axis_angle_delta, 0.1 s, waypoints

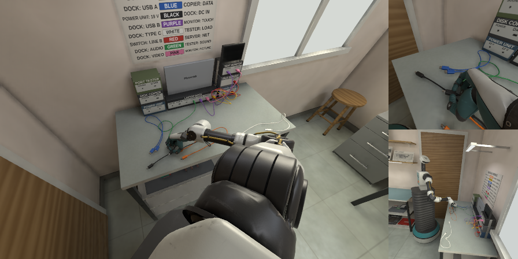R 380 -375 812, 4 50 -87, 100 -7 0, 1, tips 18 35 107, 19 57 109, 6 44 63, -10 41 57, -22 41 51. Base. Head -56 48. Camera 40 -71 1496, 36 -55 -75, -83 -56 1

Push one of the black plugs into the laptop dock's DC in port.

position: 0.2 -0.2 1.7; rotation: -0.14 -0.02 -0.99 0.5; gripper: 0.0; thumb: 0.3 2.1 -1.4; index: 0.4 -2.0 -1.5; middle: 0.0 0.0 0.0; ring: 0.0 0.0 0.0; little: 0.1 -0.1 0.1
base: 0.0 0.0 0.0
head: 0.4 0.0
